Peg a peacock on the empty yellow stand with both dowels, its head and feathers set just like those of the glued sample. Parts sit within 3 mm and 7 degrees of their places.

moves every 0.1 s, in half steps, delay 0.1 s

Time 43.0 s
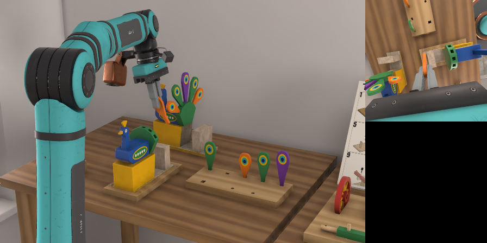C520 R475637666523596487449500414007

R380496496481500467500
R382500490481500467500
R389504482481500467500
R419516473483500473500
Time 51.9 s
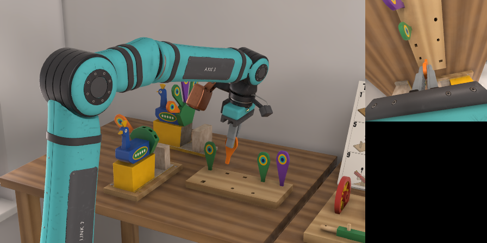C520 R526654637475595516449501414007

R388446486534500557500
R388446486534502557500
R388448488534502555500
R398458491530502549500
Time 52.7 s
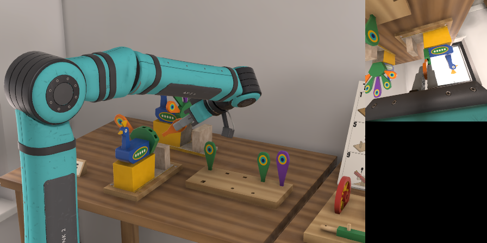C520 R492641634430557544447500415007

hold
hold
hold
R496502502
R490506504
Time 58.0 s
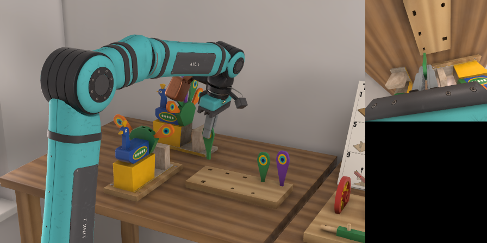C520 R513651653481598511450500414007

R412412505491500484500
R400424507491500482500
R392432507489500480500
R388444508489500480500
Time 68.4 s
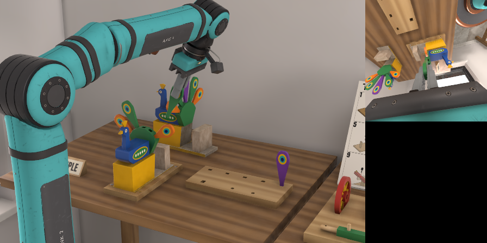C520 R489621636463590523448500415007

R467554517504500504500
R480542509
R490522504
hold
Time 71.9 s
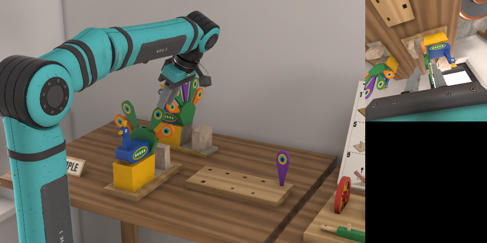C520 R489626638462589524447500415030

R631520474489498480500
R635526472487498480500
R635528474487500478500
R635532474487500478500
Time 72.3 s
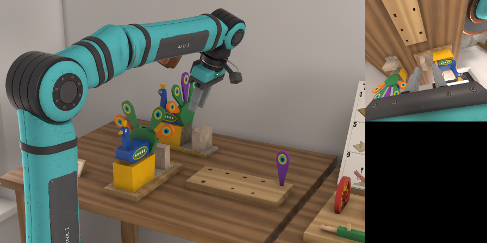C520 R513630633472595517448500414030

R633532476487498478500
R635536474487498478500
R633538476487498478500
R631544476487500478500
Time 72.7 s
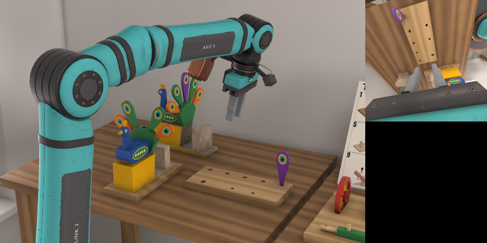C520 R537636629485598509449500414030

R625550476487498478500
R613564480489498480500
R593576481491498484500
R558584490494500488500
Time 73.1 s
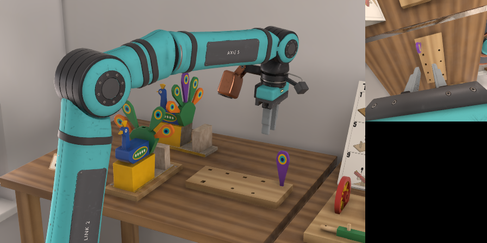C520 R559646626496600502450500414030

R526586495
R506576498
R498560498
R498534498
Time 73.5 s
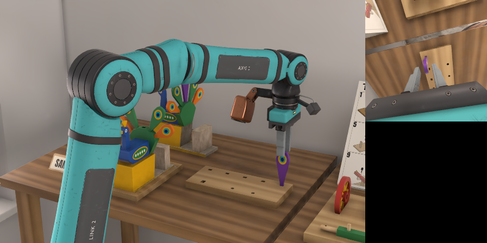C520 R565661625500600500450500414030

R496514498
hold
hold
R498498500
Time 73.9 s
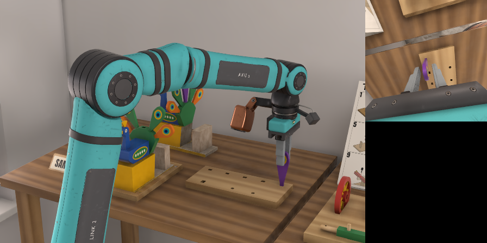C520 R565664625500600500450500414030

hold
hold
R498496498500500500470
hold
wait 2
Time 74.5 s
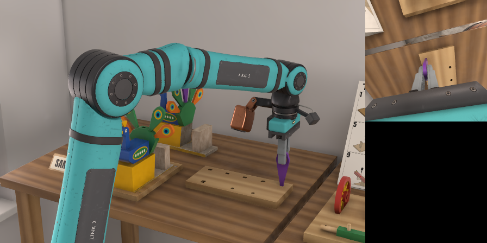C520 R565664625500600500450500414007

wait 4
R496496500
hold
hold
hold
R498480500
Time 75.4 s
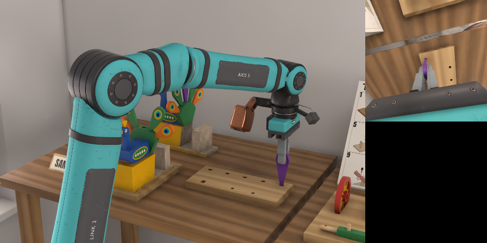C520 R565664625500600500450500414007

R496462500
R492442500
R484430497
R462418497
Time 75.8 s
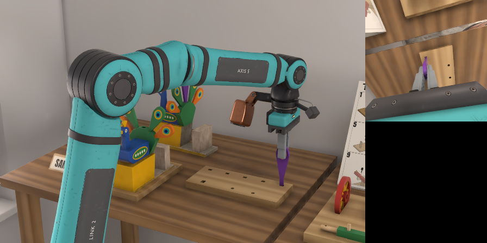C520 R564658625500600500450500414007

R438410498
R414410499
R398416499
R390424496
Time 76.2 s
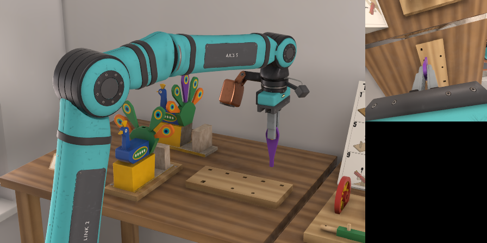C520 R553642625501600500450500414007

R386430498
R384432500
R384434504500502502500
R384434510
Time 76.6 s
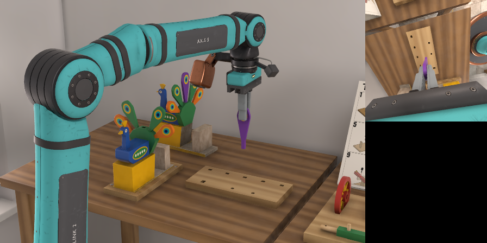C520 R533630625501600500450500414007

R385434516
R385434522
R387434528
R389434534
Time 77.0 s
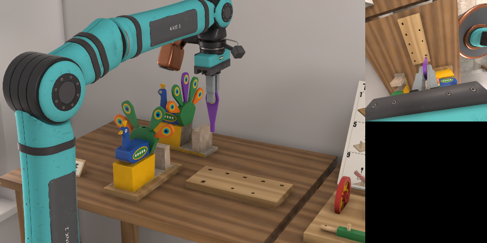C520 R512618628501600500449500414007

R391434540
R394438549
R394442553
R392458557
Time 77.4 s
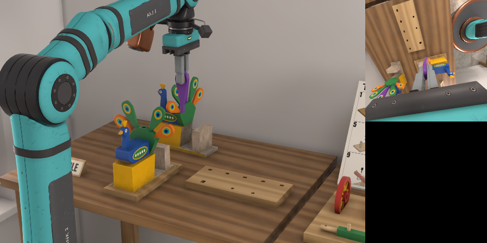C520 R493607635501600500449500414007

R392480557
R404526551
R423566540502502502500
R451588524
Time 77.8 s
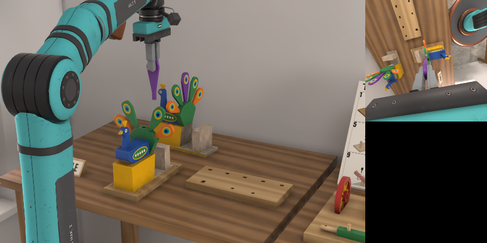C520 R475606645501600500449500414007

R474586513
R490568504
R498548500
R500524498
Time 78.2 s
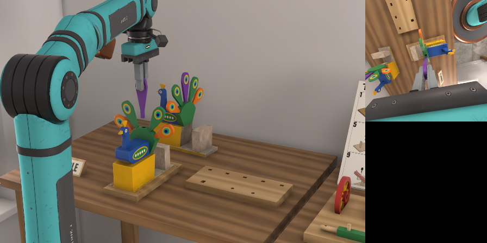C520 R470620647500600500448500415007

R500510498
hold
hold
hold
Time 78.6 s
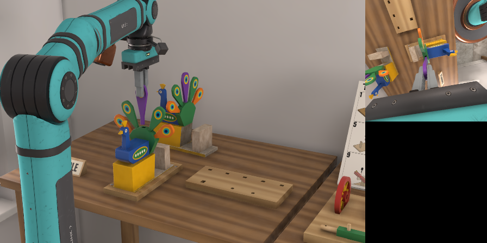C520 R470623647500600500448500415007

hold
hold
R502498498
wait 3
R500502498500500498500
R502508498
R502512498
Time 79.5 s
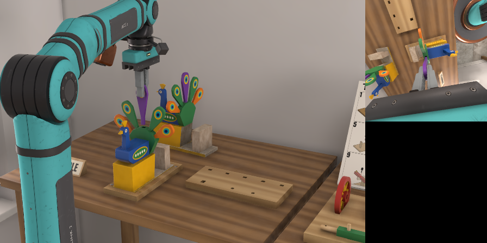C520 R471623647500600500448500415007

R502514498
R500516496
R500520498
R500528498
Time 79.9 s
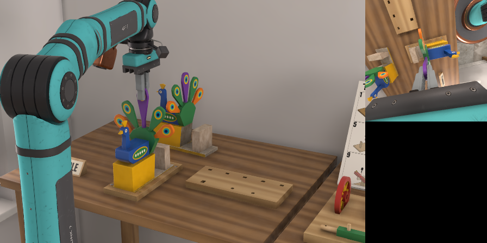C520 R471625647500600501448501415007

R500528500
R498514498
R498504498
hold
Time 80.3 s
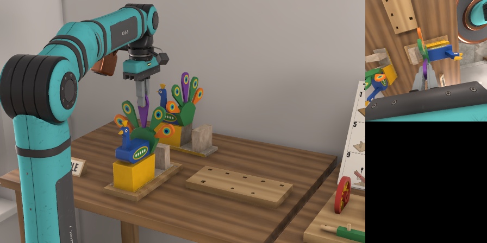C520 R471630647501600500448501415007

hold
R498500500
R496498500
hold
hold
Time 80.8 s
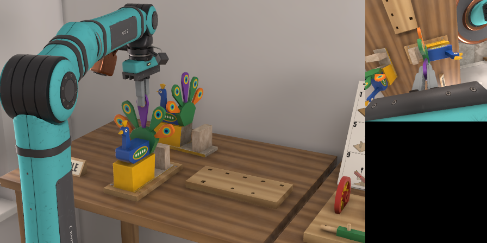C520 R471630647501600500448501415007

hold
R498500498500500502523
hold
hold
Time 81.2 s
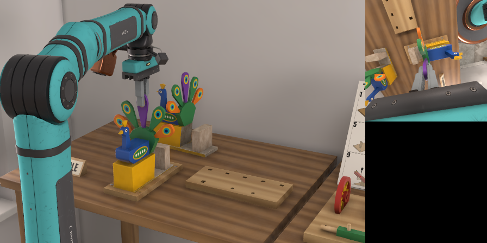C520 R470630647501600500448500415030

hold
R500496498
hold
hold
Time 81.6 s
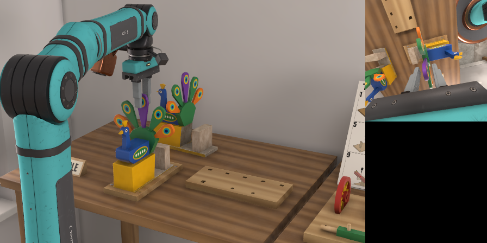C520 R470630647500600500448500415030

hold
hold
hold
hold
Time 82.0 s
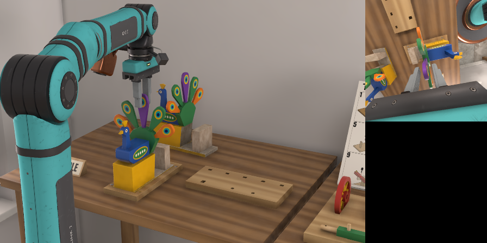C520 R470630647500600500448500415030

hold
R498482498
R498462498
R498442498
R498430496
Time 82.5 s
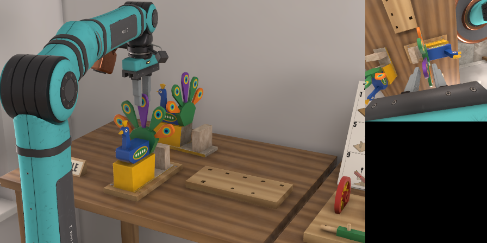C520 R470626647500600500448500415030

R495420482
R489416464
R482426437
R479444419
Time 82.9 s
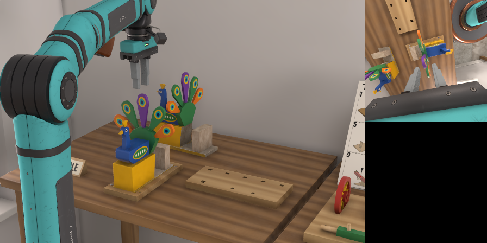C520 R469612644500600500448500415030

R478462423
R484476439
R491490466
hold
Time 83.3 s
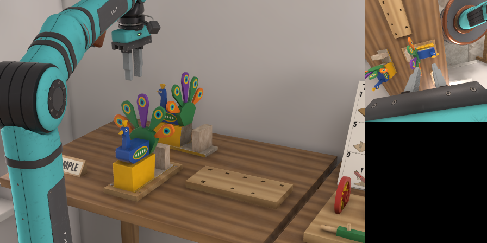C520 R466606631500600500448500415030

hold
hold
hold
hold
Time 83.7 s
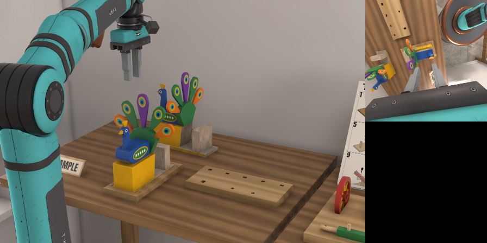C520 R466606631500600500448500415030

hold
hold
hold
hold
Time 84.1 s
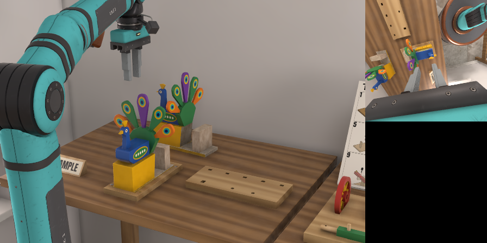C520 R466606631500600500448500415030

hold
hold
hold
hold
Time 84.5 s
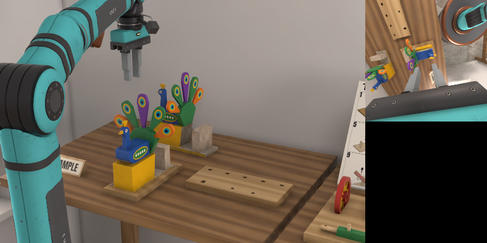C520 R466606631500600500448500415030

done
